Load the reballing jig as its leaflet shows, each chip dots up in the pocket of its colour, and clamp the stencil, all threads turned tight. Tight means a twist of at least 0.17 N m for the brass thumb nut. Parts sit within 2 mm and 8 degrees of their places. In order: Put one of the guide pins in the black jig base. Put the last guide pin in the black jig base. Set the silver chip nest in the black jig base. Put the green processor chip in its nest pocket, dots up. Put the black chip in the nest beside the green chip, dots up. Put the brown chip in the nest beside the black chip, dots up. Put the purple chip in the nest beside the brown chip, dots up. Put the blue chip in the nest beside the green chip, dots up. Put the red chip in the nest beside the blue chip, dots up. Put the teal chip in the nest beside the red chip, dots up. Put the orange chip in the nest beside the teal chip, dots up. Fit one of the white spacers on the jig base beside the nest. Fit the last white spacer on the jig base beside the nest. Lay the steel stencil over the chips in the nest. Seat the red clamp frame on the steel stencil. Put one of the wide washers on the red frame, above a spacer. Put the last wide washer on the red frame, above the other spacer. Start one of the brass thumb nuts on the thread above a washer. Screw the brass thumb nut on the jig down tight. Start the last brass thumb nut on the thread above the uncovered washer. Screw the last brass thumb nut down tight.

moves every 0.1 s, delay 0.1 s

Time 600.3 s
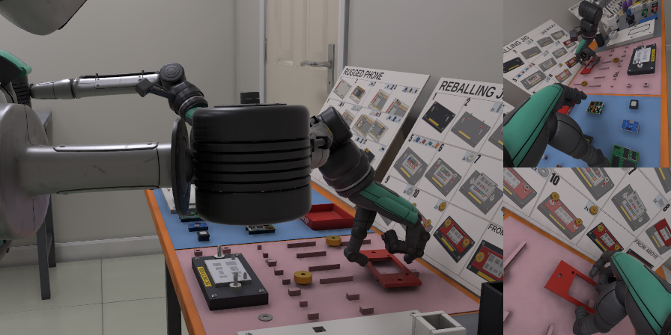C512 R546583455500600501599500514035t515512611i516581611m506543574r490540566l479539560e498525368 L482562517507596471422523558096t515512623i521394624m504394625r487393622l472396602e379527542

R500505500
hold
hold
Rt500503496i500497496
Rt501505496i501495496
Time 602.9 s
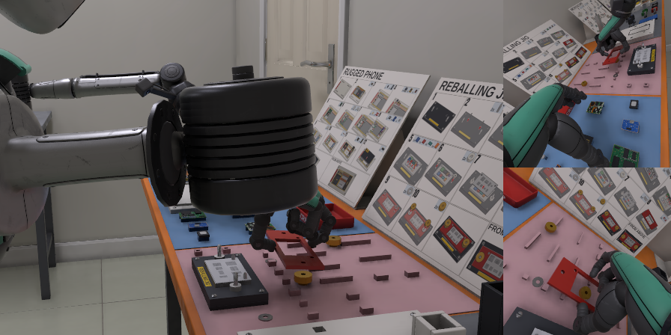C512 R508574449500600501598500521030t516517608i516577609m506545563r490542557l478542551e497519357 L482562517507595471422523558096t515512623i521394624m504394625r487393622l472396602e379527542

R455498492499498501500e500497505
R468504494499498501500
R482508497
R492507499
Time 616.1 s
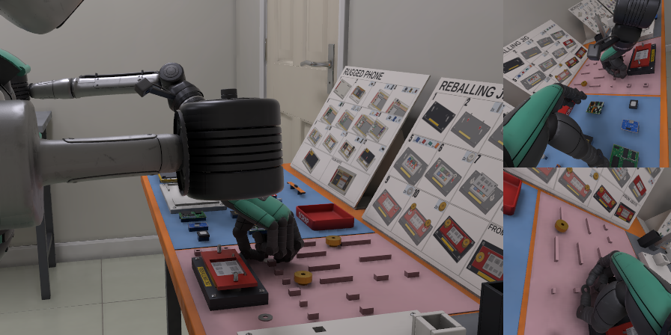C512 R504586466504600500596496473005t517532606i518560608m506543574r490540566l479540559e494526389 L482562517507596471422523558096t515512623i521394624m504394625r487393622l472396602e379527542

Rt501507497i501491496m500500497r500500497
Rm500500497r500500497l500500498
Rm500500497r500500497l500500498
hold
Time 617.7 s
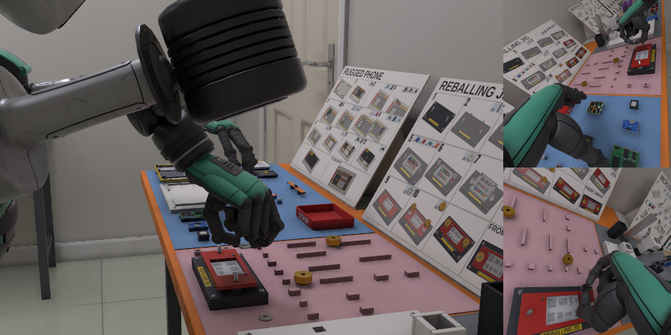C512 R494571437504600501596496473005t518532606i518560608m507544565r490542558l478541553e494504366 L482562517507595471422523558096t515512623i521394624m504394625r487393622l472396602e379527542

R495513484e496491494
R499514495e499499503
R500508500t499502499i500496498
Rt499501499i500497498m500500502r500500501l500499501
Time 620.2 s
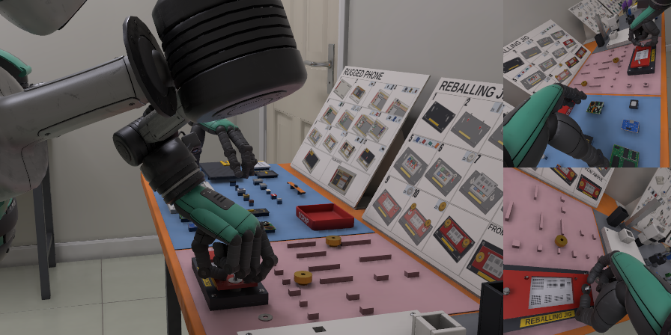C512 R492579431502600500596498472011t517528606i518564608m507544568r490541560l479540555e494502362 L482562517507596471422523558096t515512623i521394624m504394625r487393622l472396602e379527542

Rt500497500i500500501
R500495499i500499500
R501486499500498500500t501501500m500499506r500499506l500499505
R506484492500494500500t501505499i501496498m500499505r500499504l500499504
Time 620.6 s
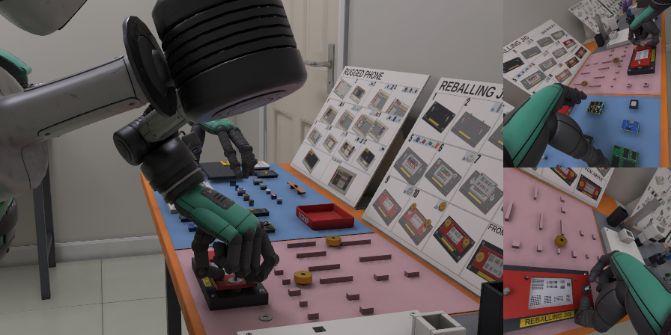C512 R492578431502600500596498473015t516525606i517566608m507544568r490541560l479540555e493501361 L482562517507596471422523558096t515512623i521394624m504394625r487393622l472396602e379527542

R514490481500490500500t501509498i501493497m500500501r500501500l500500501e494494464
R519501474500487500500t500500501i500500499m500500502r500500502l500500502e492498455
R520510473500487499500t500498501i499503501r500500502
R515517480500489499500i499505502r500500502l500500502
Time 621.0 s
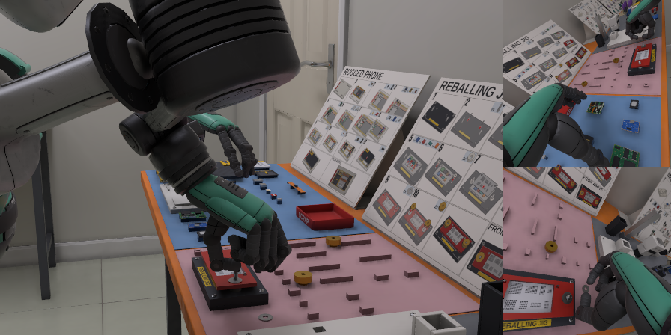C512 R498576422503600500599497488008t517530606i518562606m507543572r490540564l478539558e490501344 L482562517507595471422523558096t515512623i521394624m504394625r487393622l472396602e379527542

R508518491500491499500r500500501
R502515497500495500500
R499507499500498500500
R499501500
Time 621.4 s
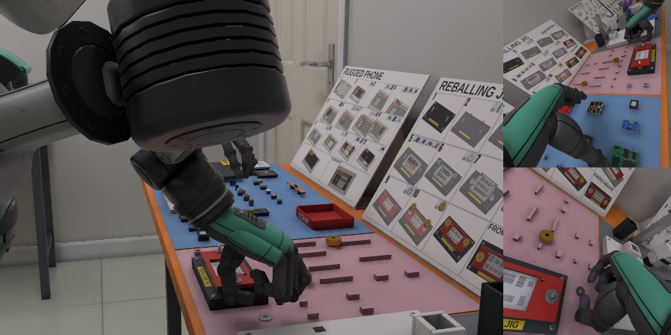C512 R501582419503600500600497499012t517528606i517566608m507543574r490540566l478539560e490504339 L482562517507596471422523558096t515512623i521394624m504394625r487393622l472396602e379527542

hold
hold
R500496500500496500500t500501500i500499500
R500493500500492500500t500504499i500496499m500500499r500500498l501500499
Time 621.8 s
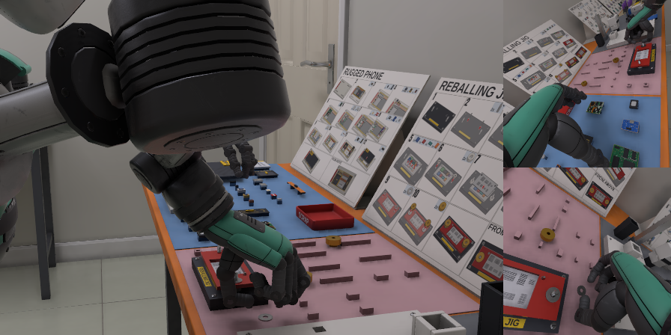C512 R501582419503600500600497501012t517528606i517566608m507543574r490540566l478539560e490505338 L482562517507596471422523558096t515512623i521394624m504394625r487393622l472396602e379527542

R501495500500489500500t500501500i500499500m499500500r500500499l501500500
R501500500500487500500r500500501
R501503500500487500500m500500501r500500501e494500487
R500505499500489500500
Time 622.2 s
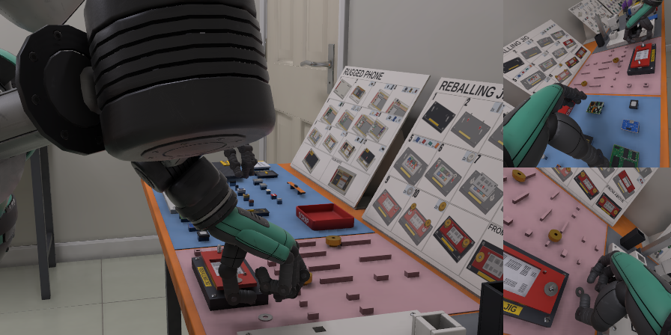C512 R501582419503600501598497519010t517529606i518565608m506543574r490540566l479539559e487505333 L482562517507596471422523558096t515512623i521394624m504394625r487393622l472396602e379527542

R500503500500493500500
R500500500
hold
hold
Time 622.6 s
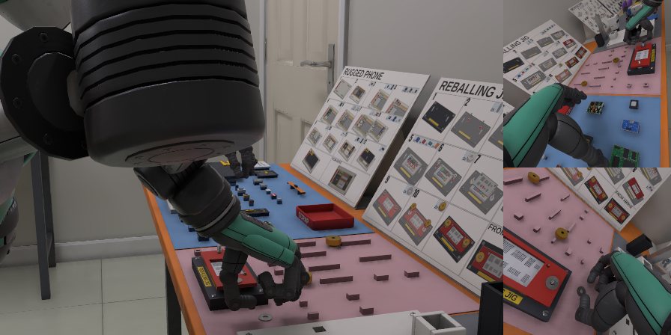C512 R501582419503600501597497525011t517529606i517565608m506543574r490540566l479539560e486505331 L482562517507596471422523558096t515512623i521394624m504394625r487393622l472396602e379528542

R500503500
R500507500
R500511500
R500512500
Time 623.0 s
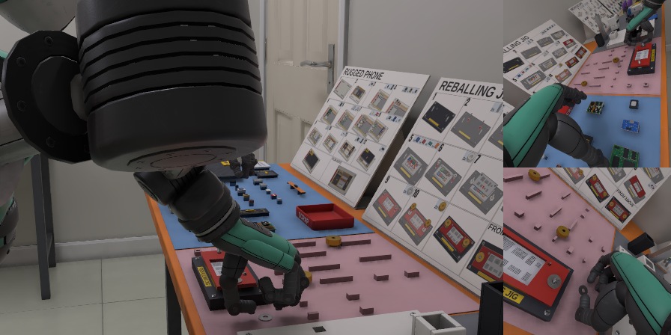C512 R501584419503600501597497525011t517529606i517565608m506543574r490540566l479539560e487506331 L482562517507596471422523558096t515512623i521394624m504394625r487393622l472396602e379528542

R500508500
hold
hold
hold
Rt500504501i500495501
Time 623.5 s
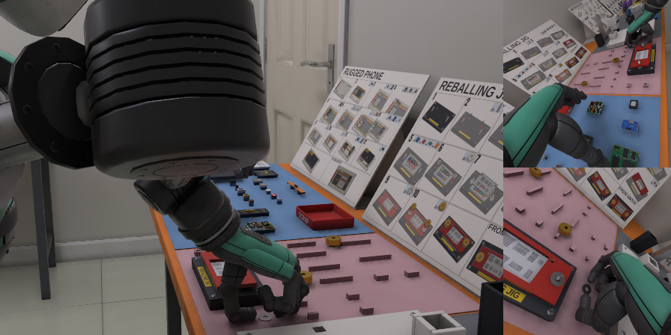C512 R501586419503600501597497525010t517529606i518565607m506543574r490540566l479539560e488507332 L482562517507596471422523558096t515512623i521394624m504394625r487393622l472396602e379528542

hold
hold
R500504499t501503500i501495500
R500504499500500500500i501495500
Rt501503500i501495500
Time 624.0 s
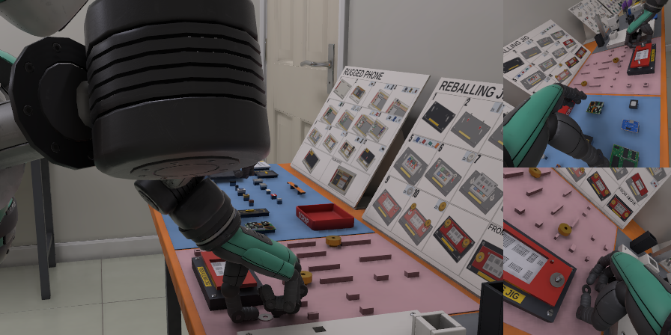C512 R502586419503600501597497525006t517532606i518561608m506543574r490540566l479539560e488507332 L482562517507596471422523558096t515512623i521394624m504394625r487393622l472396602e379528542

Rt500499500i500499500
Rt500503499i500497498m500500499r500500499l500500499
Rt501506498i501494497m500500497r500500497l500500497
Rt501507498i501493497
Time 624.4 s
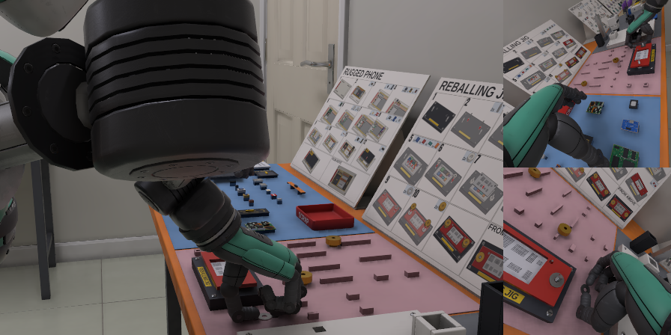C512 R502586419503600501597497525005t517532606i518560607m506543574r490540566l479539559e488508332 L482562517507596471422523558096t515512623i521394624m504394625r487393622l472396602e379528542

Ri501492496m500500497r500500497
Rt501507497m500500497r500500497l501501498
Rm500500497l501501498
Rm500500497r500500497l501501498
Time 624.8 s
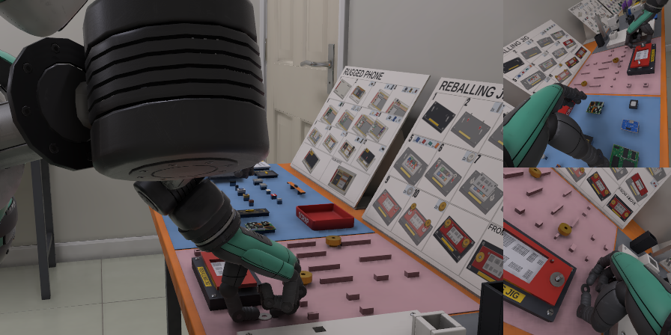C512 R502586419503600501597497525004t517533606i518560608m507543570r490540562l479540556e488508332 L482562517507596471422523558096t515512623i521394624m504394625r487393622l472396602e379528542

Rm500500497r500500497l500500498
R500499499t501505498i502492497m500500497l500500498
R500491499i501493497m500500497r500501497l500500498
R498480504t500504498i501494498m500500497l500501498
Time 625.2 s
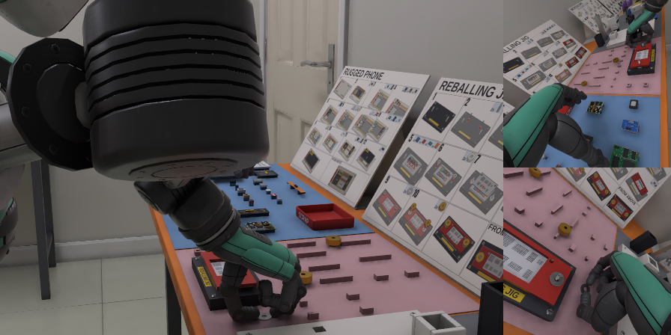C512 R502585419503600501597497525004t518532606i518560608m507543565r490540558l479540553e487507331 L482562517506596471422523558096t515512623i521394624m504394625r487393622l472396602e379528542

R494471512m500501498e499484508
R489472523t500503498i501495498r499501499l500501499e503479523
R486477534t500501499i501497498m500501500r499502500e508481536
R483485541m500500502r500501502l500499501e510487546
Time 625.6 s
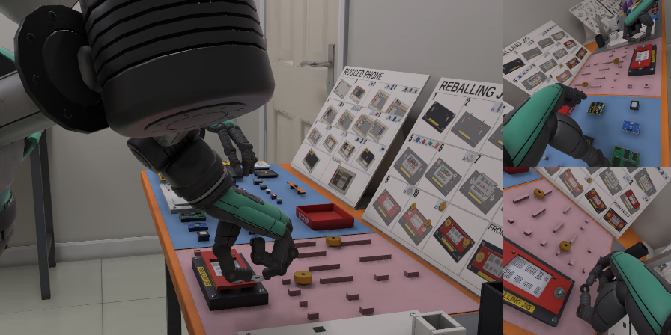C512 R498575425503600501597497525005t518532606i518560608m507544563r490541557l478542552e487501336 L482562517507596471422523558096t515512623i521394624m504394625r487393622l472396602e379526542

R483486544m500500503l501499502e508489549
R482489544r500499502e505492551
R480491544i500496498e502493549
R482497540t499502498e499497547
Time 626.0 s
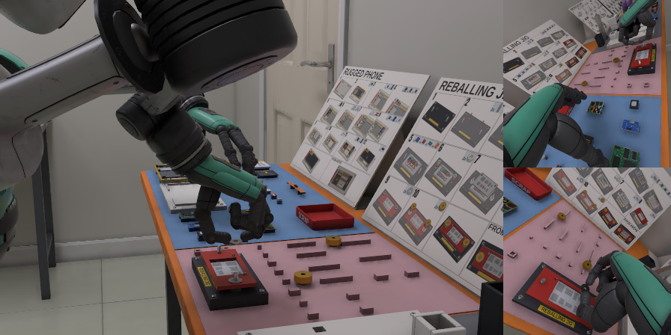C512 R490569447503600501597497525005t518532607i518560608m507544566r490541559l479541553e491496362 L482562517507596471422523558096t515512623i521394624m504394625r487393622l472396602e379527542

R486506535t500503498m500500499r500501499
R491513523i501495498l500500499
R495517510
R499513502t500502498i501496498m500500499r500500499
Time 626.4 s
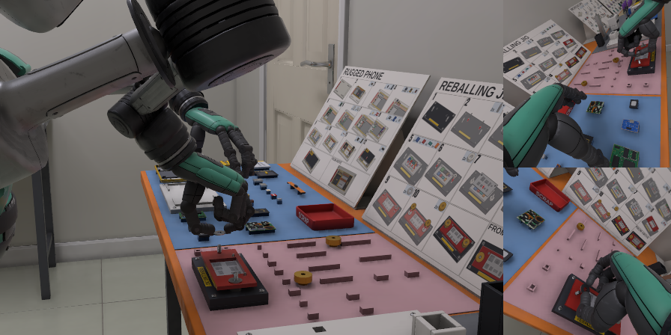C512 R486573457503600500597497525005t518532606i518560608m507544566r490542558l479541553e491497374 L482562517507596471422523558096t515512623i521394624m504394625r487393622l472396602e379527542

R500506499t500501499i501497499m500500501
Rr500499501l500500501
Rt499501499m500500502l500500502
Ri500497498r500500502
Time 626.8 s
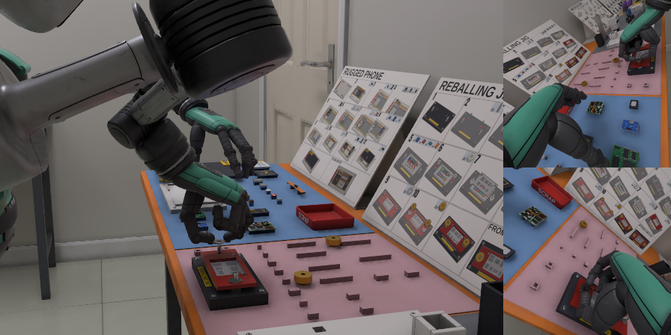C512 R486576457503600501597497525005t518532606i519560608m507544566r490542559l478541553e492499375 L482562517507596471422523558096t515512623i521394624m504394625r487393622l472396602e379527542

R500500500500501500500
hold
R500501499500500499500
R500502497
